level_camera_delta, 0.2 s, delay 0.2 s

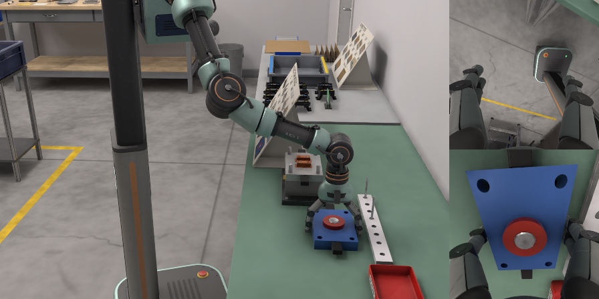R 281 768 1200, 0 100 0, 100 0 -10, 113, tips 0 -65 146, 12 65 146, -12 65 146. L -72 629 2079, 0 100 0, 24 0 -97, 126, tips 0 75 145, 12 -74 147, -12 -74 147. Base. Camera 783, -1 40 91, 100 2 0

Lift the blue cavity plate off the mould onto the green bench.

R499498500500500500512t500493499i500504500m500505500 L500500500 B500500500
